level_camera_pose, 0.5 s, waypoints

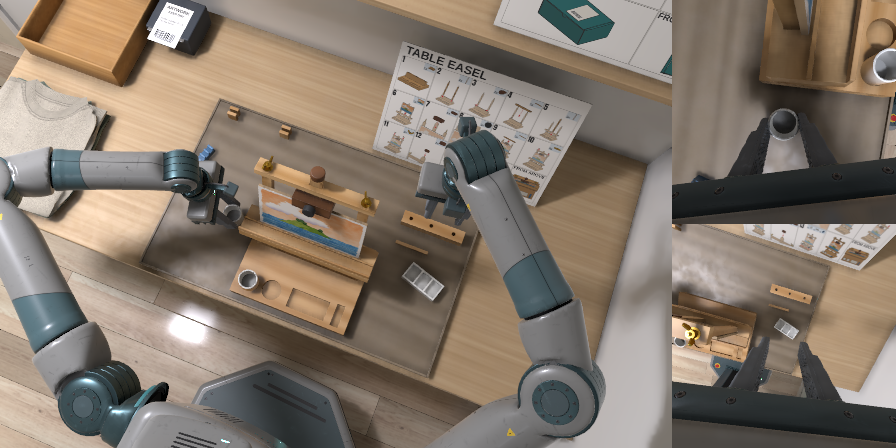R 196 1089 337, 0 100 0, 97 0 -24, 44. L -243 1398 432, 24 97 -4, -11 -1 -99, 42. Camera 1455, 0 96 28, 100 0 0
R549772334500600500597500476044 L439849358524597496489499401042

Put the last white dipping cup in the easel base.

R549772334499600499597500476044 L431832334501598479473480406032
